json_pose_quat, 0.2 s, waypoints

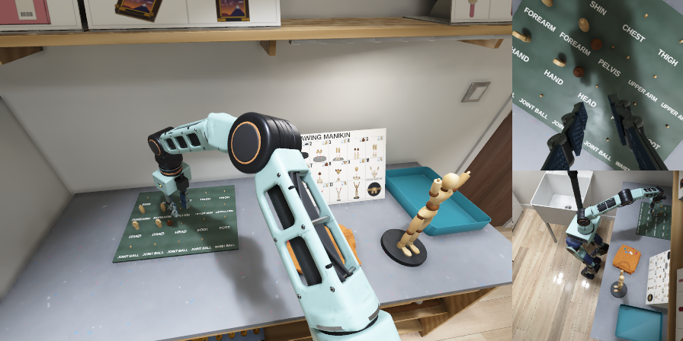R 523 434 897, 6 10 -99, 86 -51 0, 34. Base. Head 3 39. Camera 6 139 1493, 78 4 -63, 5 -100 0
{"arm": {"position": [0.523, 0.434, 0.897], "rotation": [0.030, -0.868, -0.494, -0.051], "gripper": 0.034}, "base": [0.000, 0.000, 0.000], "head": [0.050, 0.680]}

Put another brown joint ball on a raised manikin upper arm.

{"arm": {"position": [0.528, 0.480, 0.874], "rotation": [0.045, -0.835, -0.545, -0.065]}, "head": [0.052, 0.680]}
